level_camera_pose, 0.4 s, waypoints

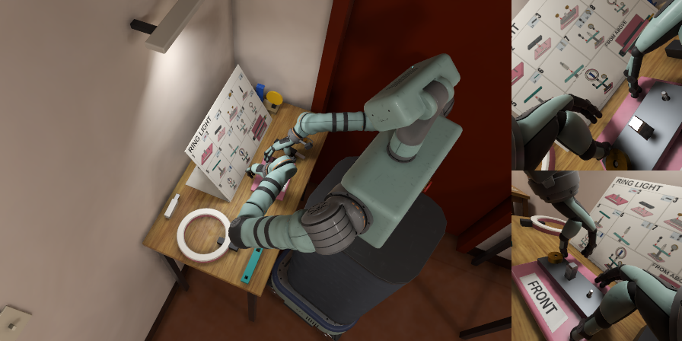R 99 1337 792, -6 91 -41, -100 -4 5, 77, tips 12 -6 105, 20 83 105, 5 83 105. L 22 1322 713, -1 100 0, 86 1 -50, 39, tips 8 -15 104, 20 -67 105, 6 -67 105. Base. Camera 1364, 1 87 49, 100 -1 0
R525834448494591459400496505077t500500500i500500500m500500500 L506831428499600500586501450039t500500500i500500500m500500500 B500500500

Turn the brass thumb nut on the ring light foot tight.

R525837448498591458400500505077t500502500m493503502 L514831426499600500587500450042t505503501
